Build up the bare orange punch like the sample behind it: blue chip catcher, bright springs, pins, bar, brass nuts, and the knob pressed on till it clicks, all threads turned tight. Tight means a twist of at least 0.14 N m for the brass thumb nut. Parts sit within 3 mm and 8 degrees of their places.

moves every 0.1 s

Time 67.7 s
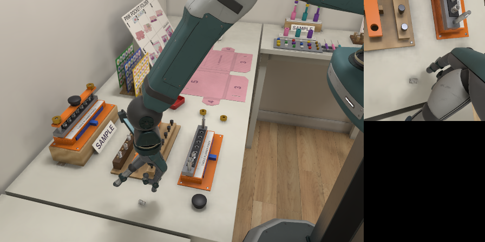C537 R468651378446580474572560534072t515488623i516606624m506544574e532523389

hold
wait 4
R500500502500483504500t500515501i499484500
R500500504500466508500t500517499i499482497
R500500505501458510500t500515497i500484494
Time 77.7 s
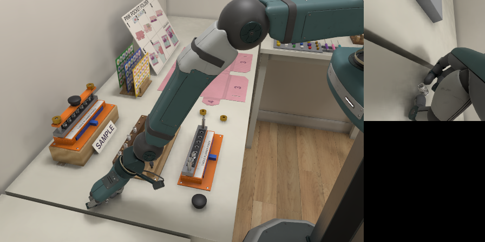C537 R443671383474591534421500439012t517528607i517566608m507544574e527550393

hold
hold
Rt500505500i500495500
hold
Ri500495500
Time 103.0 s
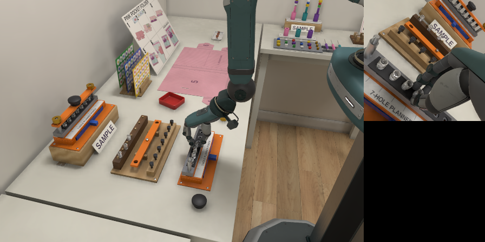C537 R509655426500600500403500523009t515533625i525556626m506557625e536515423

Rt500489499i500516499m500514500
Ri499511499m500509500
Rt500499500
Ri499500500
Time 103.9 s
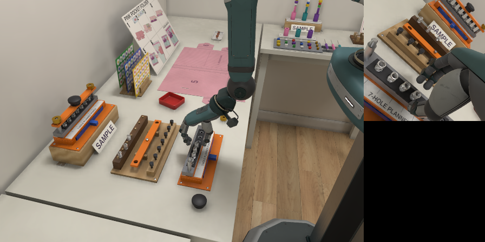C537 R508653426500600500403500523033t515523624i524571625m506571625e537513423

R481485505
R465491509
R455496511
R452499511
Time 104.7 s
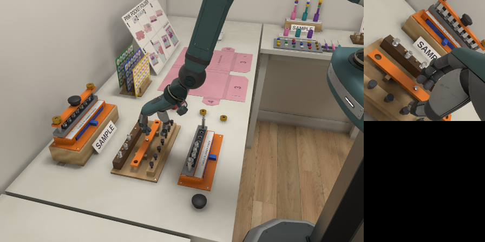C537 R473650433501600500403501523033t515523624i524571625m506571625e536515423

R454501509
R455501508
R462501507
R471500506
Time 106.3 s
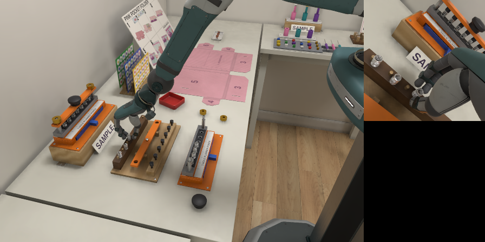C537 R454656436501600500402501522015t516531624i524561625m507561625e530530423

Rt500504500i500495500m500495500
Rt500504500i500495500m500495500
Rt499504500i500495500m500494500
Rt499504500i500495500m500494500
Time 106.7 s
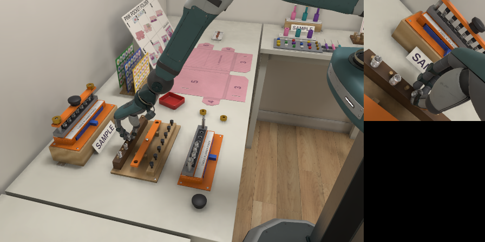C537 R453656436500600500402501522006t515534625i524556626m507555626e530530423

Rt500502499i499499499m500499499
Rt501506498i499498499m500499498
Rt501509497i499497499m499498498
Ri499497499
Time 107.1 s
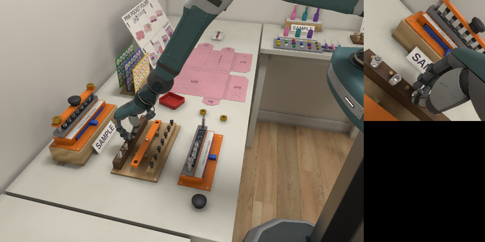C537 R453656436501600500402501522004t515536624i524556626m506555625e530530423

Ri499495498m499496498
R500498500t501505498i499496498
R500490500t501504499m500497499
R503482500i499497499
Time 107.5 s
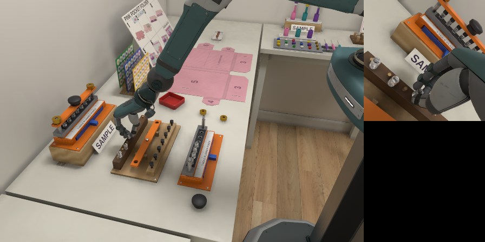C537 R453653436500600500402500522004t515536624i524555625m506554625e531529423

R519483500500500498500
R537489500499501496500
R548495500499502495500
R552498500498503494500t501506498
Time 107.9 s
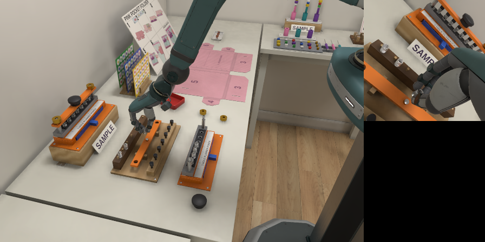C537 R469649436505600499403506524004t515536624i524556625m506554625e534518423

R553500500498503494500t501507498i499496499
R552501500498503494500t502508498m500497499
R550502499498502493500
R547503497498502491500i499495498
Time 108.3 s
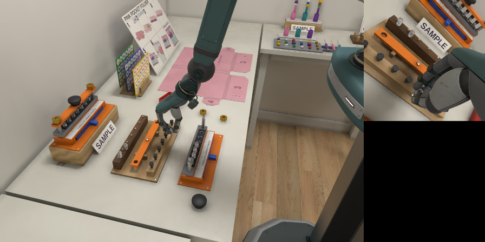C537 R491650435514599496405515527004t515536624i524556626m506554626e539511425

R543504496497502490500t501507498
R538505495497501490500
R530505495498500491500
R522504496498500493500
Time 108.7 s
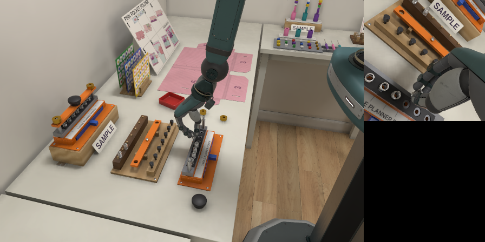C537 R506652433527596492408528528003t516536624i524555625m506554626e540508426

R513502497
R506501498499501498500
hold
R500500500500500499500
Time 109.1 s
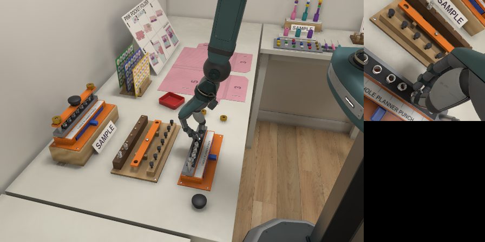C537 R509652432529595491409531528003t516536624i524555625m506554626e541508427

hold
Rt499507498i499496499m500496498
hold
hold
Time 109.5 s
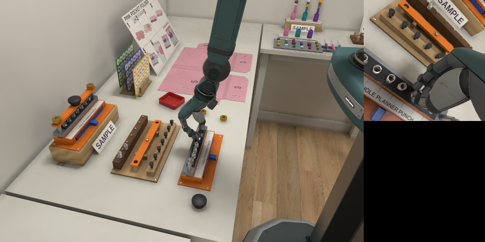C537 R509652432530595491409531528003t515536624i524556626m506554625e541507427

hold
R502504499
R503508499
R501508500
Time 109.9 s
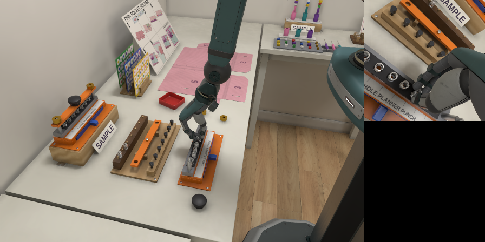C537 R510654432530595491409531528003t515536624i524556626m506554625e540509427

R498505501
R498502501501500503500
R500501500502500507500
R502502499504500513500
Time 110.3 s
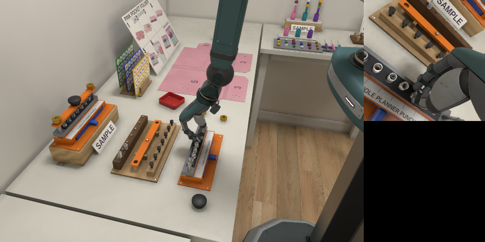C537 R509655433523597493407524529003t515536624i524555626m506554625e539510427

R505502498505500517500
R506502498505500517500
R505502498505500515500
R504502499503500509500
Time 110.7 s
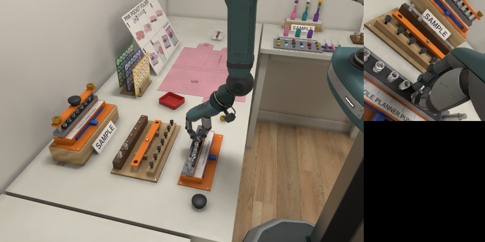C537 R510655432501600500404501529003t514536624i524555626m506554625e538513428

R502502499
hold
hold
R500500500
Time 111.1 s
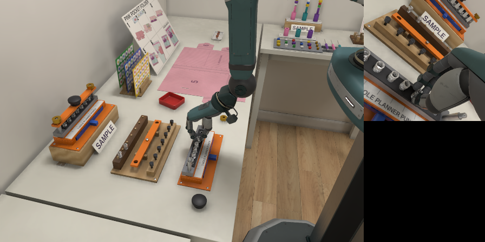C537 R510655432500600500404500529003t514536624i524555626m506554625e537514428

hold
hold
Rt502507498m500497499
hold
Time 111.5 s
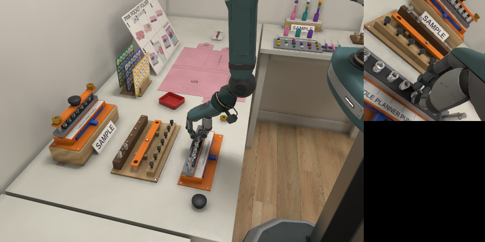C537 R510655432500600500404500530004t515536624i524555626m506554625e537514428

Rt501505499i499497499m500498499
R501502500t500501500i500499500m500499500
Rt499499500i500502500m500502500
Rt499497500i500504500m500504500
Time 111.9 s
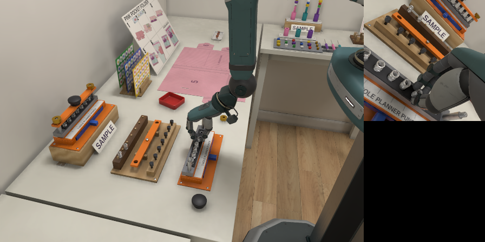C537 R510655432500600500404500530006t515534625i524556626m506555625e537514428

R500501500t500494500i500508500m500510500
Rt500485499i500516499m500518499
Rt500490500i500512500m500514500
Rt500494500m500508500
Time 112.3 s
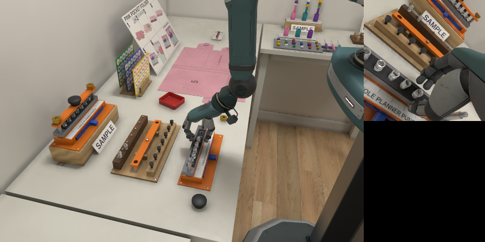C537 R510655432500600500404500530033t514523624i524570625m506571625e537515428

hold
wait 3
R500497500
R498489500
R492483502
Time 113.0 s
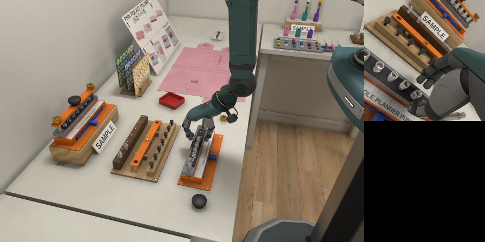C537 R510653432500600500404500530034t515522625i524571626m506571625e538513427

R475486505500499500500
R459492507
R451497504500498500500
R450499500500497500500
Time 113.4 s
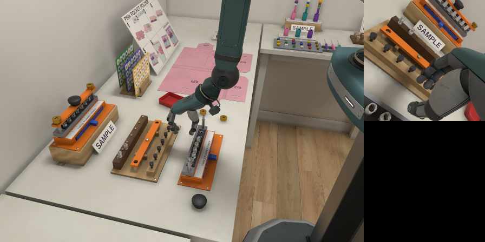C537 R496649434500600500404500528034t515522625i524571626m506571625e539510426

R450500495500496500500
R451500491500495501500
R452501489500495501500
R452501489500495501500
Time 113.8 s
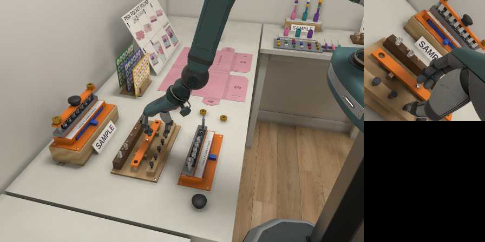C537 R475650431500600500402500521034t515522625i524571626m506571625e535515422

R452501489500496500500
R455500489500496500500
R462500490500497501500
R472500492500498501500
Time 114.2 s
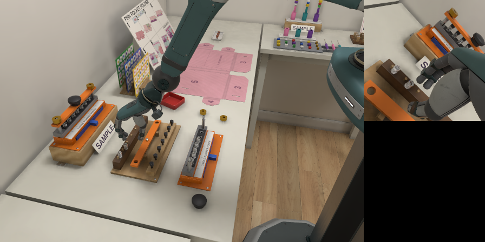C537 R456650427501600500401501516034t515522625i524571626m506571625e532523418

R486500496
R496500499
hold
hold
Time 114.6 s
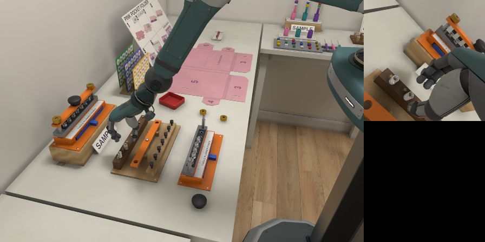C537 R453650426500600500401500515034t515522625i524571626m506571625e531525417

R500506499t501506500i500494500m500496500
R500512498
R500514498t500506500i500494500m500495500
R500513499t500505500i500494500m500495500
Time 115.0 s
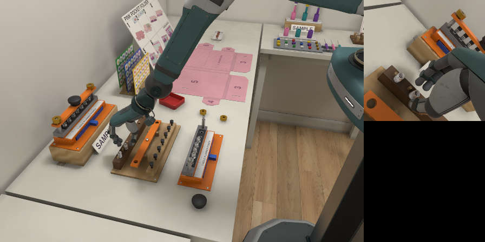C537 R453655425500600500401500515022t515528625i524565626m506567625e530528417

R500508500t500504500i500494500m500496500
Rt500504500i500494500m500495500
Rt500505500i500494500m500495500
Rt500505500i500494500m500495500
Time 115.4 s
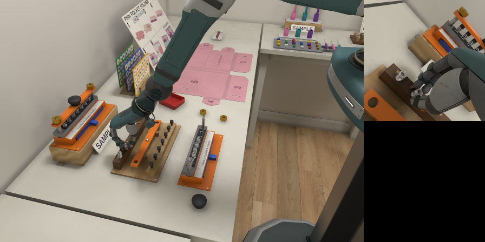C537 R453656425500600500401500515011t515534625i524558626m506561625e529530417

Rt500505500i500493499m500495500
Rt500505500i500493499m500495500
Ri499497499m500495500
Rt500503498i499496498m500499499
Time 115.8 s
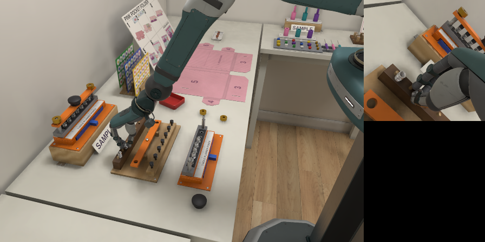C537 R452656425500600500401500515005t516536625i525556626m507557626e529530417

Rt500507497i498494498m500498498
Rt500508497i498493498
hold
R501499499m499496498
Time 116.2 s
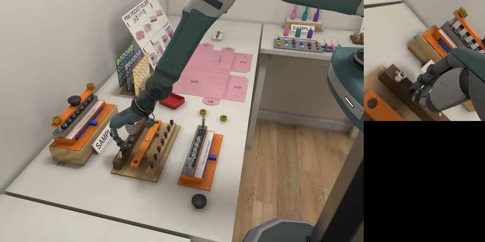C537 R452656425500600500401500515004t515538624i524556627m507558625e529530417

R502491500
R506482501
R521482508500502498500
R538489515499504496500t501504499i499496498m500498499
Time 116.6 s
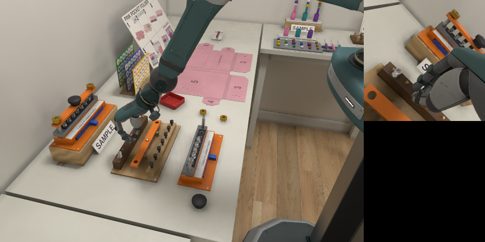C537 R459650427502600500401502517003t515538624i524555626m506557625e531523418

R548495520499505495500
R552498521499506494500t501505498
R553500521499507494500t501507498
R552501521498507494500i499495499m500497499
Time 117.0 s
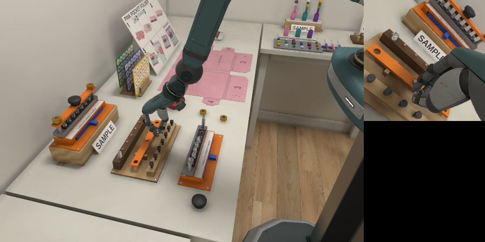C537 R480649435509600497404509526004t515537624i524555626m506557625e536514424

R551501518498506493500
R550502514498506492500
R547504508497505491500i499495498
R542505503497504490500
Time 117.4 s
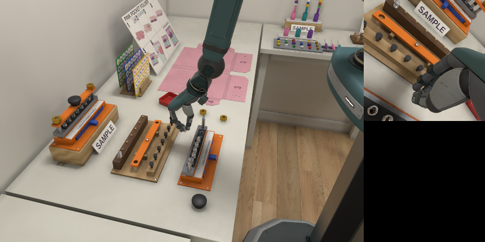C537 R501650440519598493408521533003t515537624i524554626m506557625e541509429

R533505500497502491500
R524504498497501492500t501505499i499497499m500498500
R514503498498500495500
R507502499499500497500
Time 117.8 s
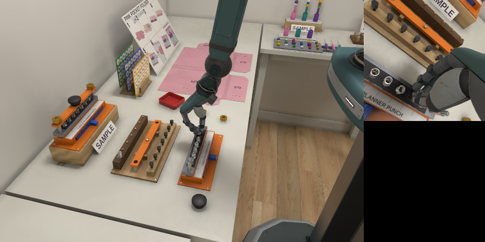C537 R510652439528595489411530533004t515537625i524555626m506557625e542507431

Rm500498499
hold
hold
R502504499
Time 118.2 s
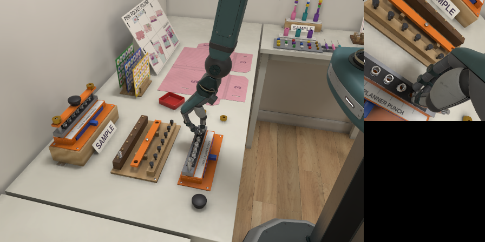C537 R511652439529595489411531533004t515537625i524555626m506557625e542508431

R503508497
R501507498
R498504500
R498502501501500503500
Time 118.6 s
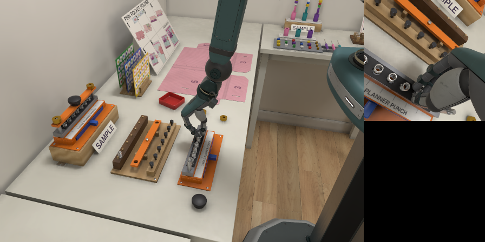C537 R511655438529595489411531533004t515537625i524555626m506557625e541510431

R499501500503500507500
R502501499505500512500
R505502498506500516500t501507498m500498499
R506502498506500517500t501508497i499496498
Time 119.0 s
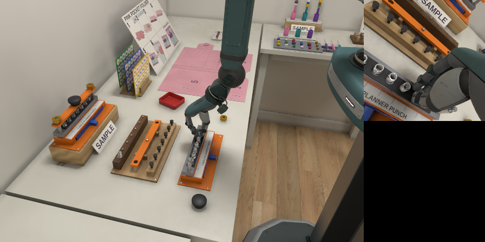C537 R511655438511599496407512535004t515537625i524554626m506557625e540511431

R505502498506500515500
R503501499
R501501499501500503500m500497499
Rt500506498i499496499m500498499
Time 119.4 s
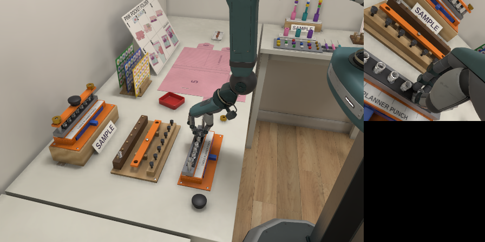C537 R512655438500600500406500535003t515537624i524554625m506557625e539514432

Rt500505499i500497499
Rt500504499i500498499
Rt500501500i500499500m500499500
Rt500499500i499501500m500501500
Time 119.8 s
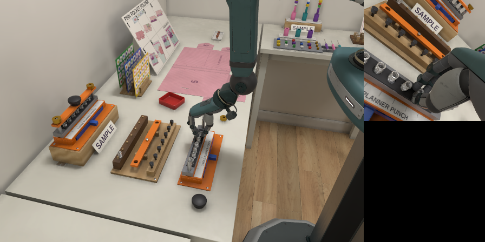C537 R512655438500600500406500535005t514536624i524555626m506557625e539514432

Rt500497500i500503500m500503500
Rt500495500i500505500m500506500
Rt501486500i500517500m500515500
Rt501489500i500515500m500511500
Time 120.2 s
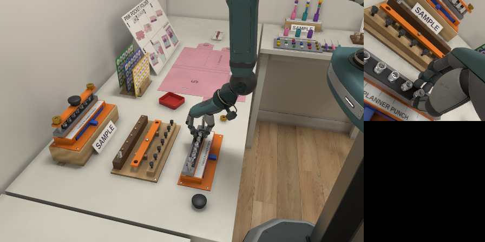C537 R512655438500600500406500535024t515528625i524565626m506567625e539515432

Ri500510500
hold
hold
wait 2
R500498501
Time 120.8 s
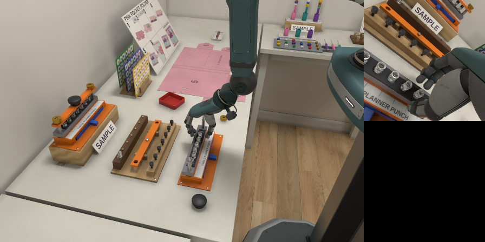C537 R512655438500600500406500535033t515523624i524571626m506571625e539515432

R499490501
R495483502
R480485504500499500500
R464491505500498500500
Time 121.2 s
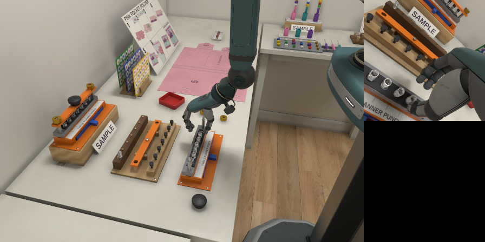C537 R509650439500600500406500535033t515523624i524571626m506571625e541510431

R453496501500496500500
R451499495500495500500
R453500487500494501500
R455500482500493501500
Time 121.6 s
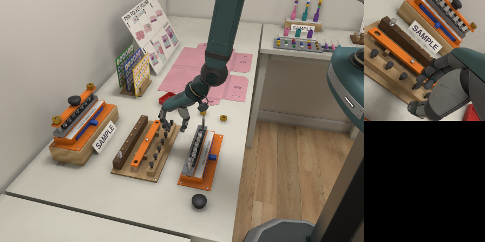C537 R489649437500600500404500528033t515523624i524571626m506571625e538511426

R456500478500493500500
R457500477500493500500
R457501476500494501500
R457501476500494501500
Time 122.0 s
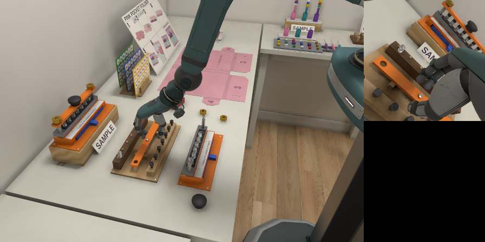C537 R471650428500600500402500518033t515523624i524571626m506571625e534516420

R457501476500495501500
R458500477500495500500
R464500480500496500500
R472500484500497501500
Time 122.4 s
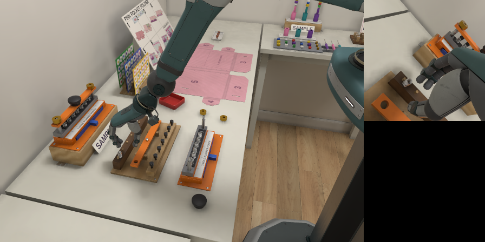C537 R453650419501600500401501511033t515523624i524571626m506571625e531524414

R484500491500498501500
hold
hold
hold
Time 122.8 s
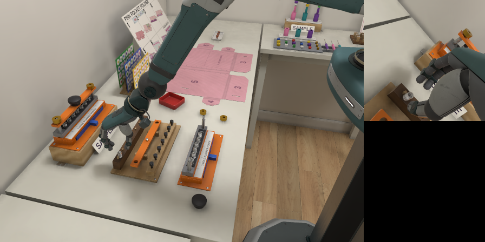C537 R449650417500600500400500509033t515523624i524571626m506571625e530526413

R500506498t500505500i500494500m500496501
R501512498
R501515498t500505500i500494500m500495500
R500512499t500504500i500494500m500494500
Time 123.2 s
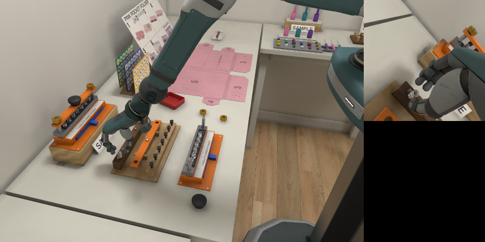C537 R449654416500600500400500509024t515527624i524565626m506567626e529529412

R500508500t500504500i500494500m500494500
Rt500504500i500494500m500495500
Rt500504500i499493500m500494500
Rt500504500i499493500m501494500
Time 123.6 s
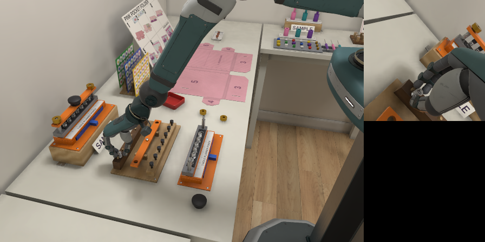C537 R449656416500600500400500509012t515532624i524559626m506560626e528531412

Rt500504500i500497500m501494500
Rt500504500i500499499m500494499
Rt500501500i500498499m500496499
Rt500504498i499494498m499498498
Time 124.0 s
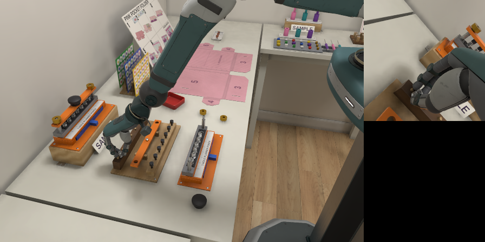C537 R449656416500600500400500509006t516534625i524556626m507555626e528531412

Rt500508497i499492498m500497498
Rt500507498i499495499m500498499
Rt500507498i499495499m500497499
R501499500
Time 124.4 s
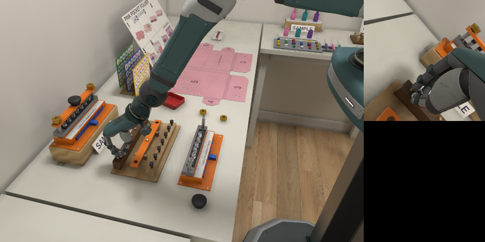C537 R449656416500600500400500509004t515535624i524554626m507555625e528531412

R501491500
R504482502t500506498
R517482512500502498500t500504499i499497499m500498499
R533489523500505497500
